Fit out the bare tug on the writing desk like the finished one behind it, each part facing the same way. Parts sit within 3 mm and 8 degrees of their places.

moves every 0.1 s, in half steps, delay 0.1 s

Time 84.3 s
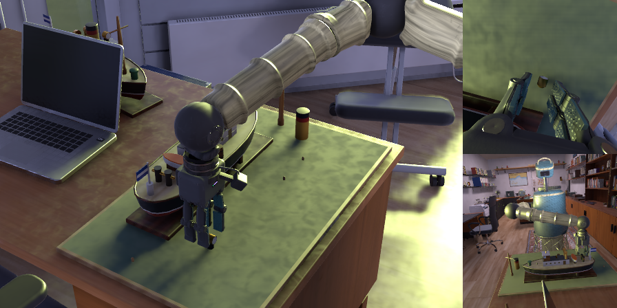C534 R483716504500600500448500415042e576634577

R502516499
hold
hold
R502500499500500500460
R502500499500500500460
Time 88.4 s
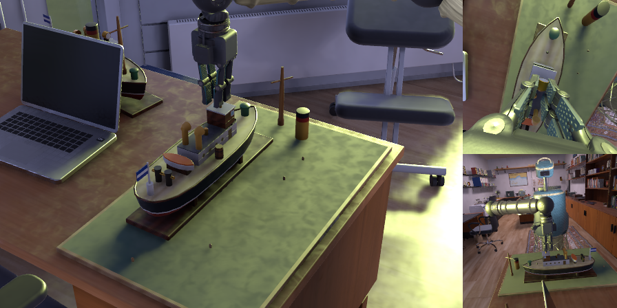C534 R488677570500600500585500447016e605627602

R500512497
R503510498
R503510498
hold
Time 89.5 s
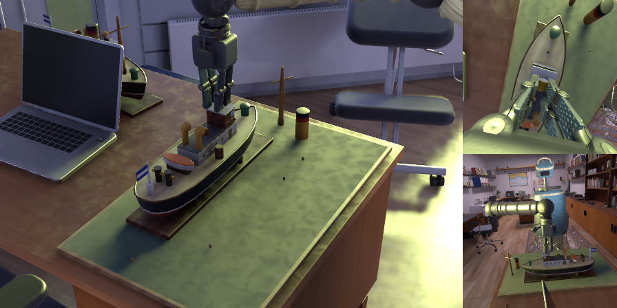C534 R488680570500600500585500447016e605628602

hold
hold
R502494499
R502480499
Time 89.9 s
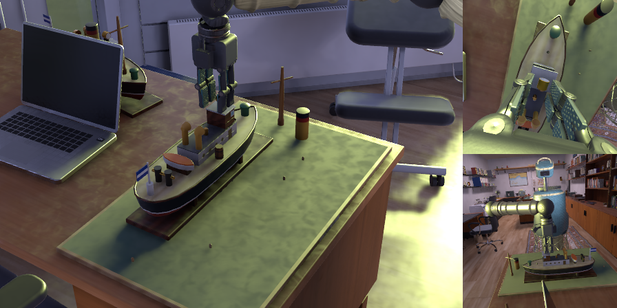C534 R488679570500600500585500447033e605628602

R503466500
R507460503e498496497
R515464514500502500503
R529482533
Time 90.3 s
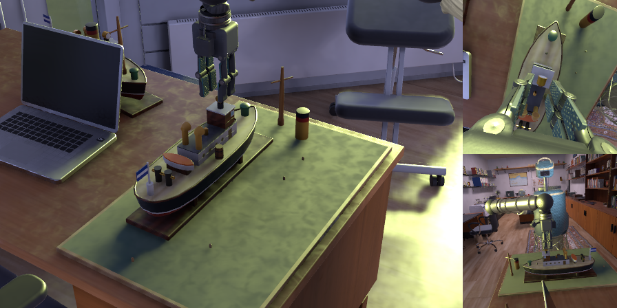C534 R490672571500600500585500447033e607624602

R543494550e538506525
R557502562e552518534
R564506572500502500500e561518537
R567512575e563520536
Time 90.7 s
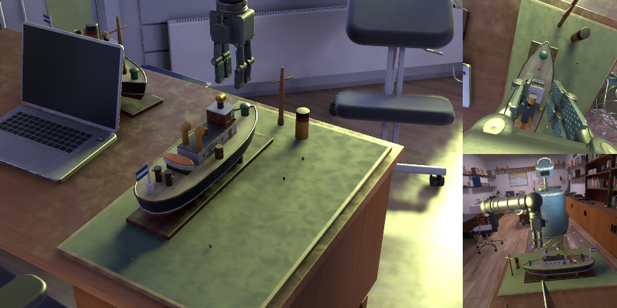C534 R499671582500600500585500447036e615624607

R567514575e561522533
R565516574499502498500e558524529
R564516575e558518525
R561516572e555518522
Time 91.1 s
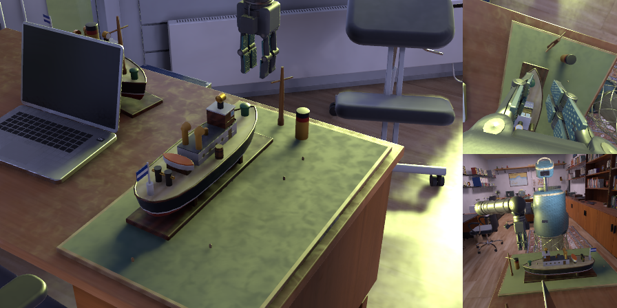C534 R515675601500600500584500445036e635627617

R556514563e546524519
R541514547502502499500
R527514527
R513508511
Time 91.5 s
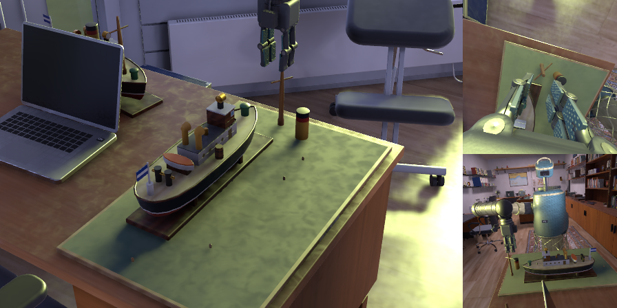C534 R523677611500600500583500445036e644629620

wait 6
R500500497
hold
hold
R499496498500514500500
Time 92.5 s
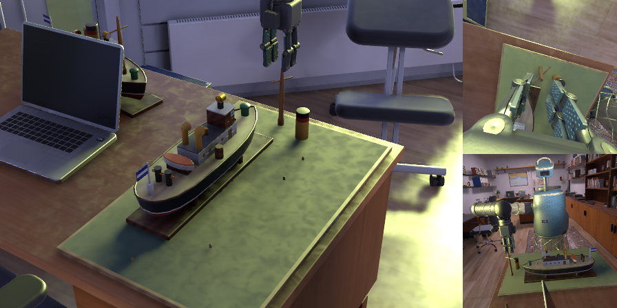C534 R524678612500600500583500445036e645629620

R497494500500530500500
R497494502501546502500e483508497
R498498504501556502500
R498504504500550500500
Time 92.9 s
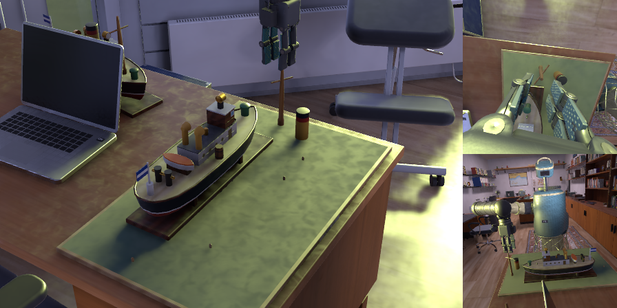C534 R523677613500600500570500429036e645629620

R498506501500536500500
R499506498500518500500
hold
hold
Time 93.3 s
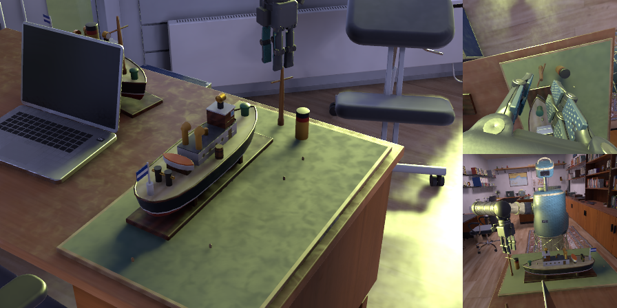C534 R523678614500600500548500412036e644628620

hold
R499518498501502502500e486522501
R497540500e487532502
R500562500500500500500e485540503
